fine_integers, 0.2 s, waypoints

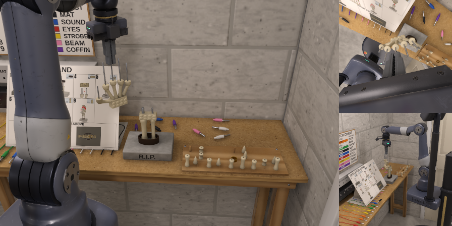R 469 52 343, 0 0 -100, 85 -53 0, 3. Base. Camera -329 -404 674, 82 28 -50, 31 -95 -1
46855,5169,34282,-27463,-15174,-19,299,0,0,0

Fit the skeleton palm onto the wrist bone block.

48562,2328,35312,-29588,-10717,-41,8,6,25,0
